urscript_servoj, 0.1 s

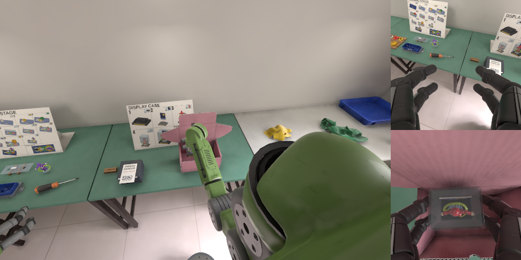R joints 19 -6 39 77 24 -96 128, 573 -388 144, 44 -24 -87, -48 -88 0, 77, tips 18 -47 146, 18 46 146, -18 47 146, -18 -46 146. L joints 32 -25 52 114 73 -116 103, 500 290 366, 80 -17 -58, -21 -98 0, 65, tips 19 41 147, 18 -41 147, -18 -41 147, -18 41 147. Torso joints 776. Base. Head -37 45. Camera 98 -49 845, 57 -42 -71, -60 -80 0
servoj([0.3317, -0.1116, 0.6862, 1.3408, 0.4245, -1.6741, 2.2421]) # right
rq_move(100) # right
set_thumb([0.018, -0.047, 0.146]) # right
set_index([0.018, 0.046, 0.146]) # right
set_middle([-0.018, 0.047, 0.146]) # right
set_ring([-0.018, -0.046, 0.146]) # right
servoj([0.5539, -0.4363, 0.9057, 1.9963, 1.2774, -2.0263, 1.7990]) # left
rq_move(123) # left
set_thumb([0.019, 0.041, 0.147]) # left
set_index([0.018, -0.041, 0.147]) # left
set_middle([-0.018, -0.041, 0.147]) # left
set_ring([-0.018, 0.041, 0.147]) # left
set_torso([0.776])
set_base([0.000, 0.000, 0.0000])
set_head([-0.6421, 0.7834])

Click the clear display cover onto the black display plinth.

servoj([0.3340, -0.0940, 0.6213, 1.2989, 0.3735, -1.5525, 2.1976]) # right
rq_move(129) # right
set_thumb([0.018, -0.006, 0.135]) # right
set_index([0.018, -0.013, 0.125]) # right
set_middle([-0.018, -0.012, 0.125]) # right
set_ring([-0.018, 0.012, 0.124]) # right
rq_move(122) # left
set_thumb([0.019, 0.040, 0.147]) # left
set_base([0.000, 0.000, 0.0003])
set_head([-0.6395, 0.7830])
